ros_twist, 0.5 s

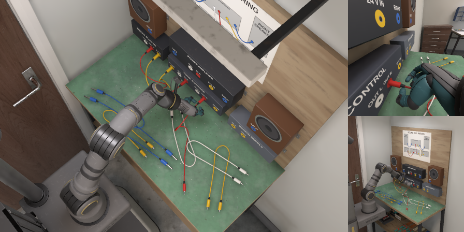R 608 2 115, 71 6 -71, -6 -99 -14, 10, tips 14 24 90, 14 55 91, 6 37 61. Base. Camera 91 -425 1593, 26 28 -92, 74 -68 0

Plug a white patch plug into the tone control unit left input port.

twist: {linear: {x: -0.036, y: -0.082, z: 0.033}, angular: {x: -0.11, y: 0.10, z: 0.13}}
gripper: {position: 0.010}
thumb: {thumb_x: 0.000, thumb_y: 0.000, thumb_z: 0.000}
index: {index_x: 0.000, index_y: 0.000, index_z: 0.000}
middle: {middle_x: 0.000, middle_y: 0.000, middle_z: 0.000}
cmd_vel: {linear: {x: 0.000, y: 0.000}, angular: {z: 0.000}}
